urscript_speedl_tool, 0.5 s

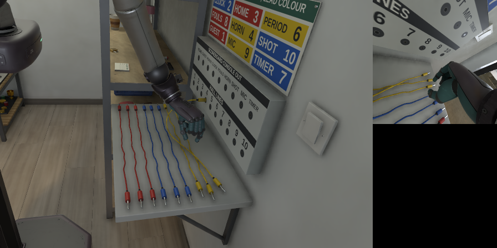R 79 472 716, 12 98 -15, 90 -18 -40, 13, tips 15 27 124, 15 66 125, 6 43 74, -10 40 66, -21 39 59. Base. Camera 607, 7 51 86, 99 -13 0

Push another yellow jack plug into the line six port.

speedl(in_tool([-0.083, 0.046, 0.082, -0.09, -0.44, -0.57]), a=5)
rq_move(220)
set_thumb([0.000, 0.000, 0.000])
set_index([0.000, 0.000, 0.000])
set_middle([0.000, 0.000, 0.000])
set_ring([0.000, 0.000, 0.000])
set_little([0.000, 0.000, 0.000])
set_base([0.000, 0.000, 0.000])
